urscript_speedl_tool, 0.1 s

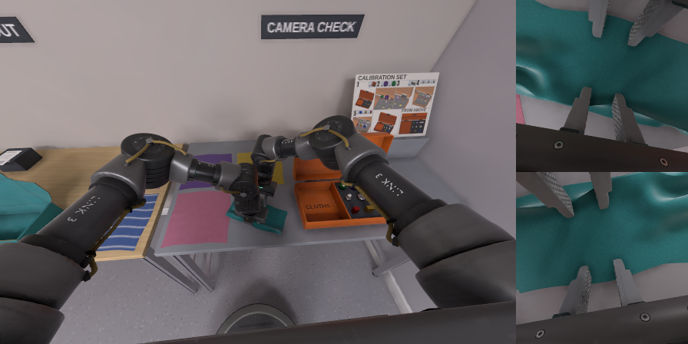R 11 644 428, -8 97 -21, -94 0 33, 30. L -15 641 349, 7 97 22, 94 0 -33, 28. Base. Head -5 46. Camera 662, 0 72 69, 100 0 0

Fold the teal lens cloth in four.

speedl(in_tool([0.000, 0.000, 0.017, 0.00, 0.00, 0.00]), a=5) # right
rq_move(184) # right
speedl(in_tool([0.002, 0.006, 0.011, 0.00, 0.00, 0.00]), a=5) # left
rq_move(189) # left
set_base([0.000, 0.000, 0.00])
set_head([0.00, 0.00])
